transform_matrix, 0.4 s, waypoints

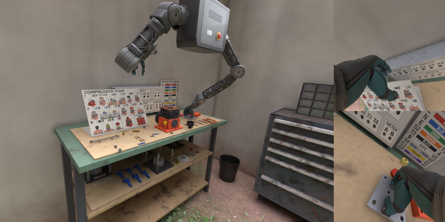R 233 -268 18, 0 1 -100, 100 -5 0, 22, tips 17 18 106, 17 68 107, 6 44 74, -10 40 66. L 397 179 393, 0 0 -100, -94 -35 0, 58, tips 15 -10 125, 23 -83 125, 6 -83 126, -10 -40 66. Base. Camera -636 908 425, 68 -70 -24, -70 -71 6
right matrix: 0.046 0.999 0.001 0.233 0.999 -0.046 0.006 -0.268 0.006 0.001 -1.000 0.018; gripper: 0.022; thumb: 0.017 0.018 0.106; index: 0.017 0.068 0.107; middle: 0.006 0.044 0.074; ring: -0.010 0.040 0.066
left matrix: 0.346 -0.938 -0.002 0.397 -0.938 -0.346 -0.002 0.179 0.001 0.003 -1.000 0.393; gripper: 0.058; thumb: 0.015 -0.010 0.125; index: 0.023 -0.083 0.125; middle: 0.006 -0.083 0.126; ring: -0.010 -0.040 0.066
base: 0.000 0.000 0.000

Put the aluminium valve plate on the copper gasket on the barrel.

right matrix: 0.046 0.999 0.001 0.231 0.999 -0.046 0.006 -0.267 0.006 0.001 -1.000 0.016; gripper: 0.004; thumb: 0.019 0.049 0.095; index: 0.023 0.041 0.090; middle: 0.006 0.044 0.071; ring: -0.010 0.040 0.063
left matrix: 0.346 -0.938 -0.003 0.396 -0.938 -0.346 -0.002 0.179 0.001 0.003 -1.000 0.393; thumb: 0.015 -0.009 0.125; index: 0.024 -0.084 0.125; ring: -0.010 -0.041 0.066
